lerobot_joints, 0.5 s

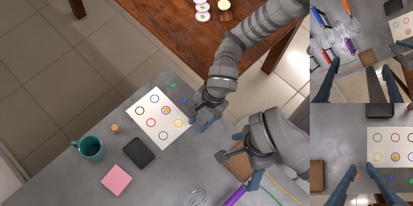R joints 14 21 -15 128 129 164 123, 449 -233 50, 27 1 -96, 19 -98 5, 28. L joints 97 13 -86 92 137 -118 89, 491 -30 253, 0 0 -100, -50 -86 0, 124. Camera 807 16 1185, -24 -32 -92, -77 64 -3
{"right_j1.pos": 13.7, "right_j2.pos": 21.5, "right_j3.pos": -15.0, "right_j4.pos": 127.8, "right_j5.pos": 129.4, "right_j6.pos": 163.7, "right_j7.pos": 123.1, "right_grip.pos": 23, "left_j1.pos": 97.5, "left_j2.pos": 12.5, "left_j3.pos": -85.7, "left_j4.pos": 91.6, "left_j5.pos": 137.0, "left_j6.pos": -117.7, "left_j7.pos": 89.0, "left_grip.pos": 100}

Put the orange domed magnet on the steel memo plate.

{"right_j1.pos": 18.0, "right_j2.pos": 29.4, "right_j3.pos": -22.9, "right_j4.pos": 127.3, "right_j5.pos": 143.7, "right_j6.pos": 163.8, "right_j7.pos": 132.5, "right_grip.pos": 23, "left_j1.pos": 97.5, "left_j2.pos": 12.5, "left_j3.pos": -85.7, "left_j4.pos": 91.5, "left_j5.pos": 137.1, "left_j6.pos": -117.7, "left_j7.pos": 88.9, "left_grip.pos": 100}
